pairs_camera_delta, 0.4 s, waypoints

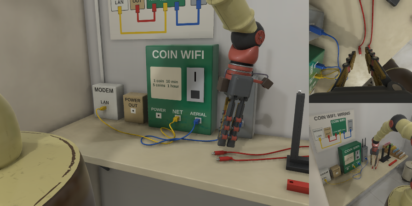R 197 94 773, -15 96 23, 6 24 -97, 33. Camera 350, -3 -97 -25

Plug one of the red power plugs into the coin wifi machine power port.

position x=+1 y=+37 z=+9 rotation rx=+0.5 ry=+3.9 rz=-5.2
